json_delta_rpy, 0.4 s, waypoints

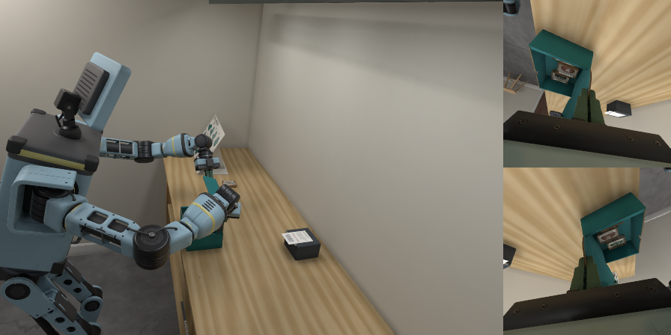R 606 -166 1021, 17 57 -81, -95 31 2, 2. L 623 136 1018, 7 -59 -80, 99 15 -2, 2. Base. Camera 261 -1230 1754, 35 84 -41, 94 -33 10

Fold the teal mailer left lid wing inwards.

{"right": {"position": {"x": -21.5, "y": 11.5, "z": -1.2}, "rotation": {"roll": 0.3, "pitch": -1.6, "yaw": -24.3}, "grip": 0.00}, "left": {"position": {"x": -24.6, "y": -8.4, "z": -2.6}, "rotation": {"roll": -0.1, "pitch": -1.5, "yaw": 25.5}, "grip": 0.00}, "base": {"forward": 0.1, "left": 0.0, "turn_left": 0.0}}
